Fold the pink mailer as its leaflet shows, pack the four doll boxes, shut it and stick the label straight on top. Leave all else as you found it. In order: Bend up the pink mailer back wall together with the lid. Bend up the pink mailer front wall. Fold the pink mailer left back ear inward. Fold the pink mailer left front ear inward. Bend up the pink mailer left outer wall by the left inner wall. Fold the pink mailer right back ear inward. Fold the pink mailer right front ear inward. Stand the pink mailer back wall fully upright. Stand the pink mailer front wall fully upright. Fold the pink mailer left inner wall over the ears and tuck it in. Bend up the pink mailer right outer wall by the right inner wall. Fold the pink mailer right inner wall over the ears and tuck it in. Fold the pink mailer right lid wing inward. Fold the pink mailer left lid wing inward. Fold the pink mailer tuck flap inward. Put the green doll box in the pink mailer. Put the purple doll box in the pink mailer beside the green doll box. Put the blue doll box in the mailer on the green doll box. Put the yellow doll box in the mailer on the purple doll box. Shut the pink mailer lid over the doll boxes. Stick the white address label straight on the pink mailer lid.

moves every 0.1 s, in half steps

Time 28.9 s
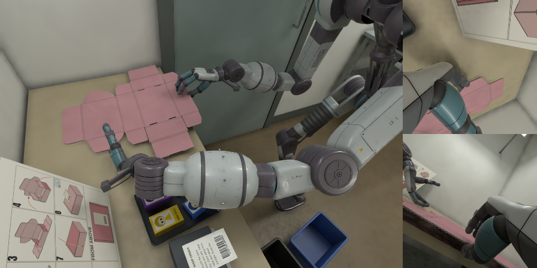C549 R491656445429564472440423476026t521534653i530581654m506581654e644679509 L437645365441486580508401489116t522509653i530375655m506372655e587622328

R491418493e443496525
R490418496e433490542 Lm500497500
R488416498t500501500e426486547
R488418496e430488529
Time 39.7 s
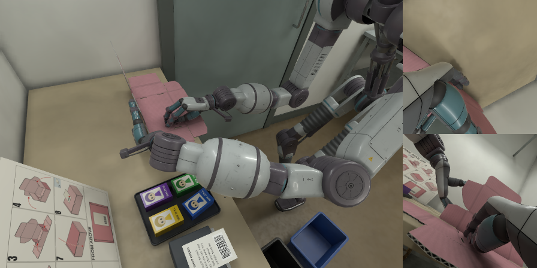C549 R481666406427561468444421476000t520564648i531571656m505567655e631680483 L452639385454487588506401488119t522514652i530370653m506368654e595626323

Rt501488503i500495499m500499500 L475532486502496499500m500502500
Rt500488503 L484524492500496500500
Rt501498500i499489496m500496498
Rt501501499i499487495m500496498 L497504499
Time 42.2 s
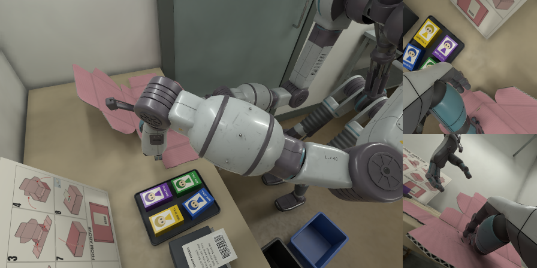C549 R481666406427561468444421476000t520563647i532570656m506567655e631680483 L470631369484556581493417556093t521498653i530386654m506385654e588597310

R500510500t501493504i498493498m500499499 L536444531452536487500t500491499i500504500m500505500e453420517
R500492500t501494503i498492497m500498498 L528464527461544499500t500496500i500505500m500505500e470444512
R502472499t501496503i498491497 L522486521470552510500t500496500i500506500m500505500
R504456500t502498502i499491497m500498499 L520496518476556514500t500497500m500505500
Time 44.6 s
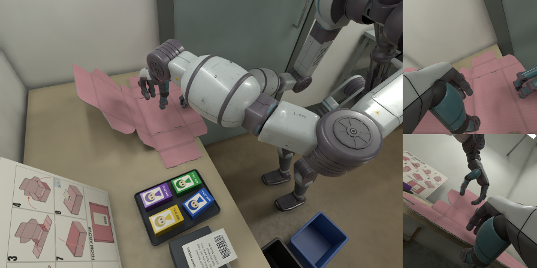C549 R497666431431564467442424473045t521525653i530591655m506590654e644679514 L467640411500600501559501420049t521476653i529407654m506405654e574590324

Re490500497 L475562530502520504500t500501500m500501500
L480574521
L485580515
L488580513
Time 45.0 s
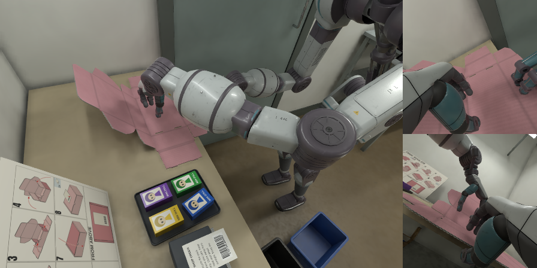C549 R497666431431564467442423473045t521525653i530591655m506590654e644679514 L464654414499600502557502418052t521478653i530406654m506405654e572596331

L489574509
L492560507
L499544503
L500522500
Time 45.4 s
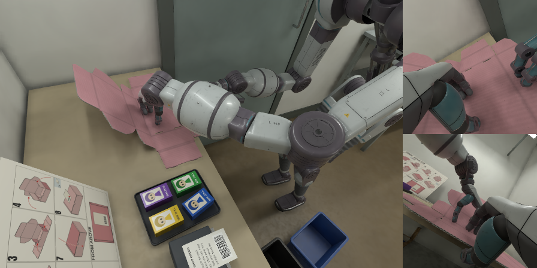C549 R497666431431564467442423473045t521525653i530591655m506590654e644679514 L462663416499600502557502418052t521478653i530406654m506405654e572602335

L502520499
hold
Lt501500501
hold
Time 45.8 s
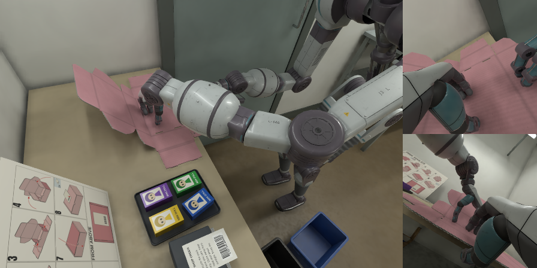C549 R497666432431564467442423473045t521525653i530591655m506590654e645679514 L462664416500600501557501418052t521478653i530406654m506405654e571602336

hold
R498488505
R499476509501500497500
R498468505503500492500
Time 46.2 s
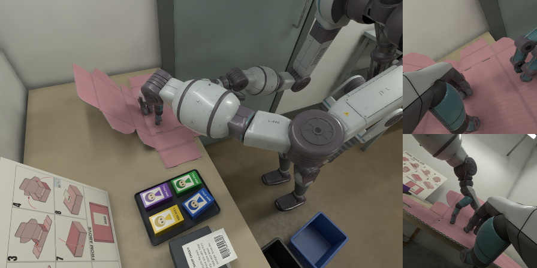C549 R498663433432565468441424472046t521524653i530591655m506590654e644678515 L462664416500600500557500418052t521478653i530406654m506405654e571602336

R494464500506500489500e463500509
R487458495505500487500e450500505
R483458494505500487500t500503500e444498499
R477456492e448498493 Lt501501501
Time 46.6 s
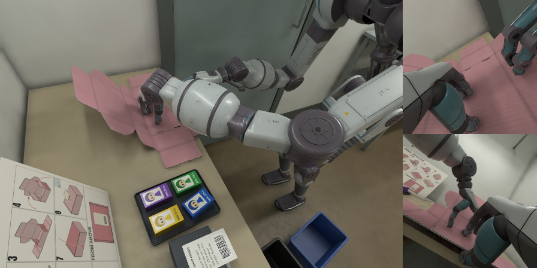C549 R495655432437572471435431469049t521521654i530591655m506591654e634678516 L462663416500600500557500418052t521478653i530406654m506405654e571602336

R476462488i500498500m500499500e457500490
R473468487498500505500i500499500m500500501e469500487 Lt502501501
R471476488496500510500t501512498i500495499m500498500e479500485
R469486487494500511500t502522496i500490498m500495499e483502485
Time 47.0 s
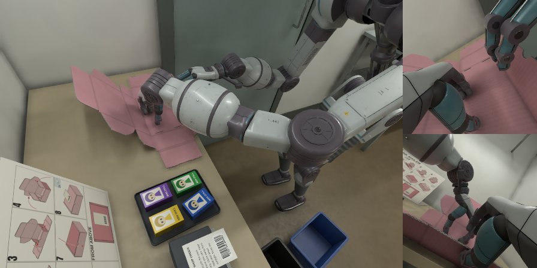C549 R490648430434569469438427471046t521522654i530587654m506589655e628678513 L462663416500600500557500418052t521478654i530406654m506405654e571602336

R466490486494500511500t502525495i500489498m500494498e478498494 Lt502501500e508508493
R466498486496500510500t502529493i500488497m500493498e481498495
R469506487496500510500t502519495i500494498m500497498e487500488
R472510485495500509500t501511498i500496500m500496500e493502483
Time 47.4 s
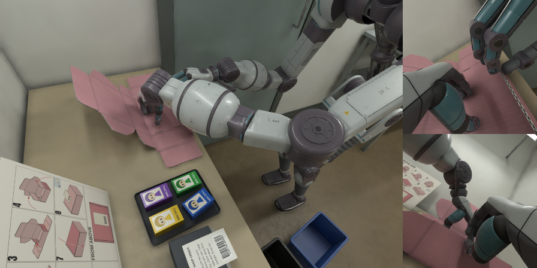C549 R484648427429562467443422474012t523546649i530574651m506582652e624678511 L462664416500600500557500418052t521478653i530406654m506405654e571601336

R476512488497500508500t500499501i500501501m500498501e496502484
R481514490498500505500t500501501i500499501m500497501e499502487 Lt503502500
R484516493499500503500t500503500i500497500m500496500e500502489
R488514496499500503500t500505499i500495499m500496499e501500493 Lt503502501
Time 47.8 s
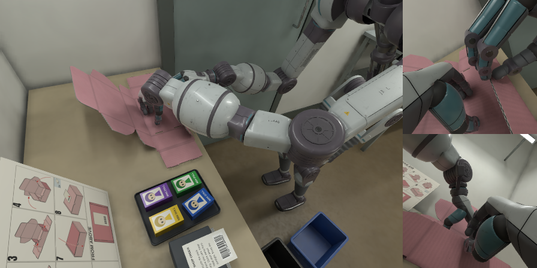C549 R480649425427559466446420475007t523548649i530573652m506578653e623678509 L462664416499600500557501418052t521478653i530406654m506405654e571601335

R492510497t500506499i500495499m500495499e502500495 L502520499503500501500
Rt500507498i500495499m500496499e501502497 Lt503502501
R497504499501502497500m500497500 Lt503503501
R506498504504502490500t500501500i500501500m500500501
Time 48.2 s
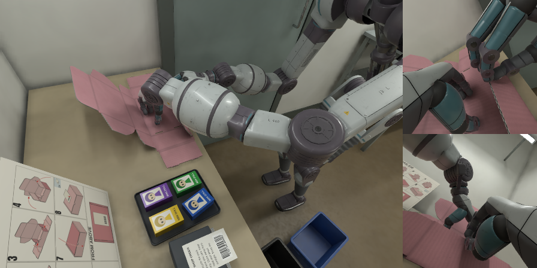C549 R480649425427560466445420475000t522552649i530568651m506574652e623679508 L462664416499600500557500418052t521478653i530406654m506405654e571601336

R519492510508500482500t499491503i500507502m500504502 Lt504503501
R535496516507500484500t499486504i500510503m500505502
R542504519t499485504i500509503m500504501 L504520498
R546514522t499488503
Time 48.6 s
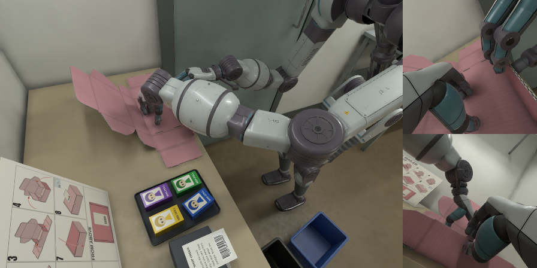C549 R489648429433567469439426472020t521538653i530579655m506579654e625678512 L462664416499600500557500418052t521478653i530406654m506405654e571601336

R545522520t500492502
R542536518t500497501
R535540516t500502500
R519528510t500504499
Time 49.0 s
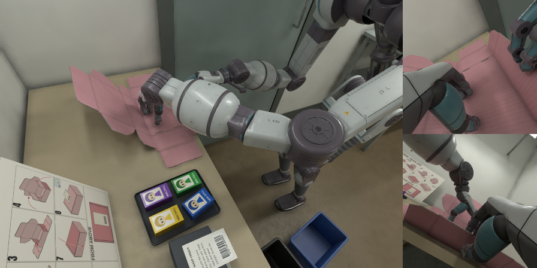C549 R497655433433567469439426472024t521534654i530579655m506579654e637678516 L462664416499600500557501418052t521478653i530406654m506405654e571601335

Lt504504500
hold
hold
Lt504504501
hold
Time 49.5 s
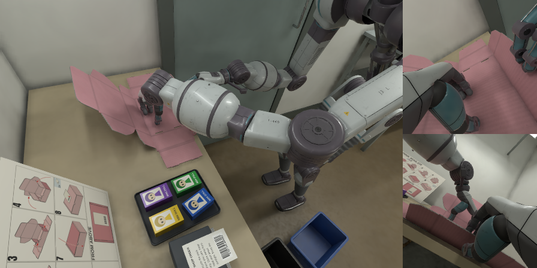C549 R497656433433567469439426472022t521537653i530579655m506579654e639678517 L462664416499600500557501418052t521478653i530406654m506405654e571601335

R501488502 L504498498
R506466504 L505462496
R510450504 L515432483503490501500i500498500m500499500
R512450504e481494516 L535428460503476501500t498499500e534464425
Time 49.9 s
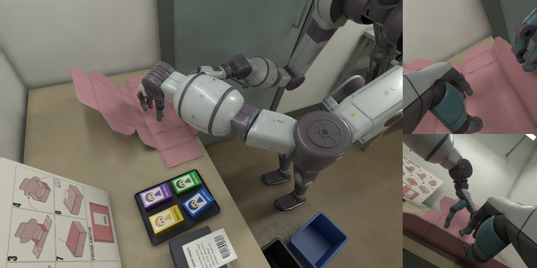C549 R499648434433567469439426472022t521537653i530579655m506579654e637678517 L464654413499600501561501421056t525481654i530405654m506405654e572599331

R502458499504504490500t500498500i500502500m500502500e461498494 L555446439503462501500t497500499i500497500m500498500
R484468493511512469500e424502456 L563456427503454501500
R469478487514518455500t500497500i500503500m500504500e379496446 L559468433502448499500t498502500i500497500m500497500
R459484484517522452500t500497500i500503500e349482453 L546480449501446497500i500498500
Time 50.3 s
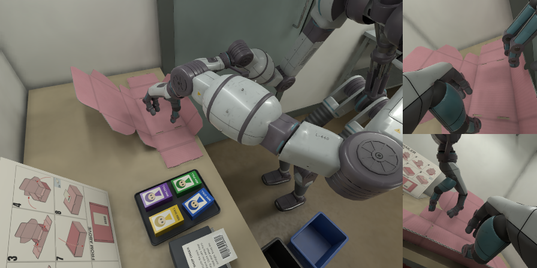C549 R495642432448583480421444474027t521534653i530582655m506582654e621678512 L477646399498600501585503448060t522482653i530402654m506402654e585592311

R453494487517520452500t500497500m500503500e351472446 L537486468501444497500t499502500i500498500m500498500
R452504489518512454500t500497500i500503500m500503500e361460455 L534486473499440498500t500501500
R453518485516494459500e380456476 L538488472499438498500t500501500i500498500m500498500
R448532484513474464500t500497500i500503500m500503500 L540490471499436498500t500501500
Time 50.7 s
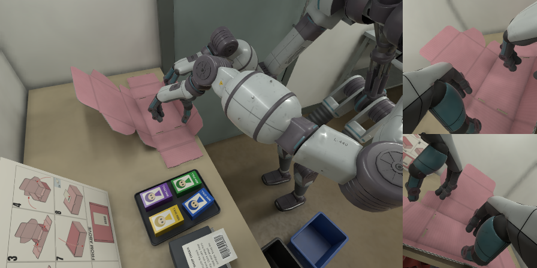C549 R486646430476597493408475470034t521531653i530585655m506585654e592670504 L485642392498600501600502490063t521484653i530400654m506400654e591592305

R453536487512460471500 L535494475499436498500t500502500i500498500m500498500
R464528491510452477500t500497500i500502500m500502500 L529492482499436498500
R475522497506450483500 L525496488498436496500t500502500i500498500m500498500
R483518500503448492500i500501500 L520498490498436496500i500499500e471510534
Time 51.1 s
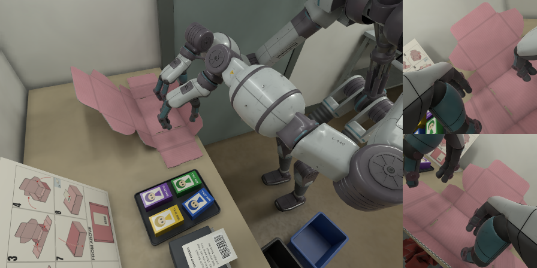C549 R480652428493600496422493438039t521528653i530588655m506588654e576661507 L492641388498600501593501538067t521486653i530398654m506398654e591596306

R490520502501444497500 L516498491498438496500t500502500i500499500e466508538
R493518503500444500500 L514498492498438496500i500499500m500499500e464512543
R495520504499444498500 L513502490505440496500e473520539
R497518503499444498500 L510502492517448495500e490524523
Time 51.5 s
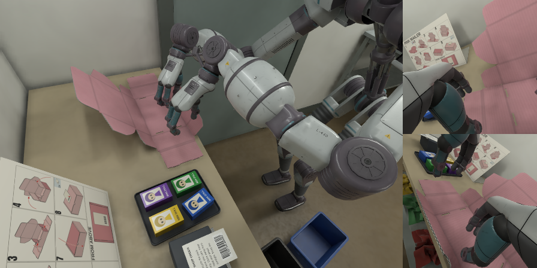C549 R478655428496600496454495411039t521528653i530588655m506588654e570655514 L495640385498600505567498574069t521487653i530397654m506397654e586599313

R500518504501444497500 L508506488528456495500
R500516504502446499500 L508506488535462495500
R500512506502446499500 L507506486538464498500
R504514505501444497500 L504508490539464499500
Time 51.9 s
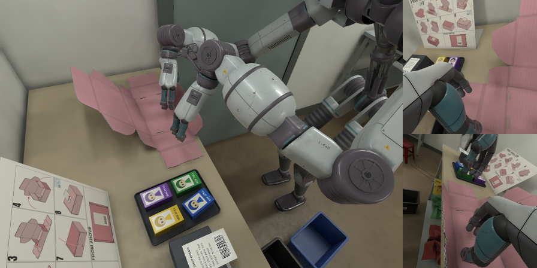C549 R479659429498600497494497400039t521528653i530588655m506588654e562648517 L496641384495595530542474587070t521487653i530397654m506397654e590607313

R505516507501446497500 L503510492540462499500
R507514508501446497500 L501510493540462499500e531538496
R516512508502460499500 L500510494539464499500
R526510511502482499500 L500510494539464499500
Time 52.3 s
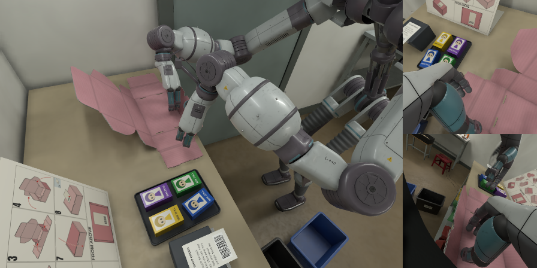C549 R481661431500600498527498404039t521528653i530588655m506588654e556643516 L496642384484582554518448584070t521487653i530397654m506397654e597616313

R539512516 L502512495539464499500
R544504519 L501510497539464499500
R546502518500504500500t502499500e534526525 L500512500540464499500
R547502515 L499514498540464499500
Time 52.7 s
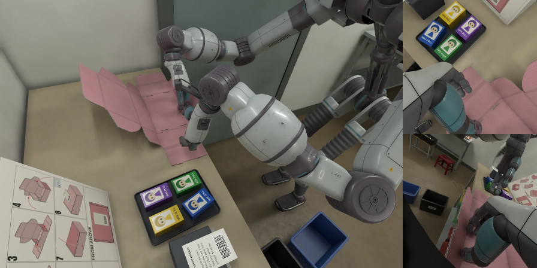C549 R491662435499600498526498403039t520528653i530588655m506588654e562647521 L495644384467564570496425566070t521487653i530397654m506397654e605627313

R547504515501504497500 L501514497539462499500e545546503
R548502517499504498500 L502512499539462501500
R538502513499504498500 L502508499530472501500
R517502506 L500504500
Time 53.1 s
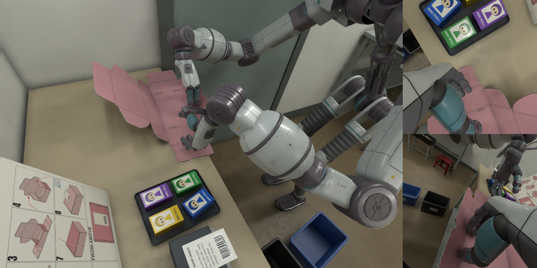C549 R500662438500600498523498403040t521528653i530588655m506588654e569651527 L495645384450546574483412543070t521487653i530397654m506397654e614636315

R490498497 L498500501503498501500
R464496487 L498504501500500500500
R445492486
R432494497
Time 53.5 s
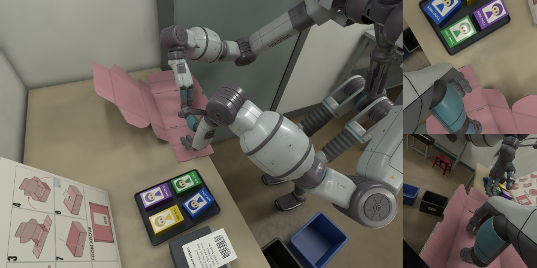C549 R491661436501600498523498403040t522527653i530588655m506588654e564648523 L494646384450546574483411543070t521487653i530397654m506397654e615637315

R428498508
R428500514
R443508513
R469522508
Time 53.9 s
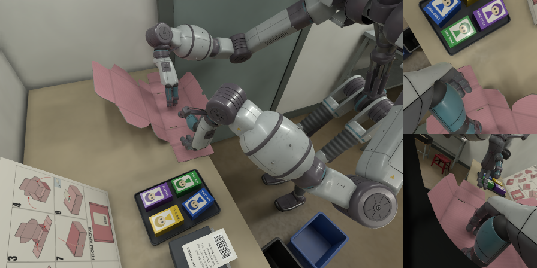C549 R477662438501600498524498403040t522527653i530588655m506588654e556642519 L494646384450546574483412543070t521487653i530397654m506397654e614637315

R490526502
hold
Rt499500500
hold
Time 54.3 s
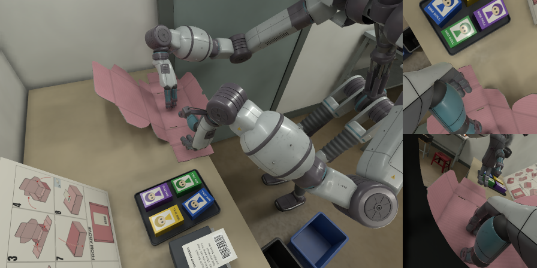C549 R477664439501600499523499403040t522527653i530588655m506588654e556642519 L495645384450546574483411543070t521487653i530397654m506397654e615637315

hold
R500512500
R500516500t499500501
R500516500498494501500
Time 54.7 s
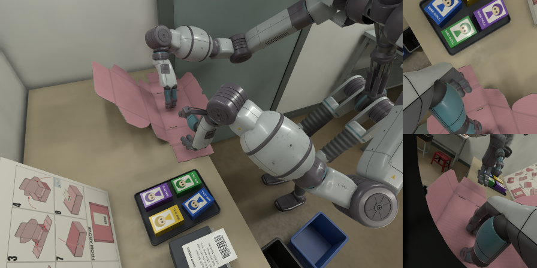C549 R477664439500600499524499403039t522528653i530588655m506588654e556642519 L495645384450546574483411543070t521487653i530397654m506397654e615637315

R500516500497490499500
R500518500497488499500
R500518500497486499500t497500500
R500518500497486499500
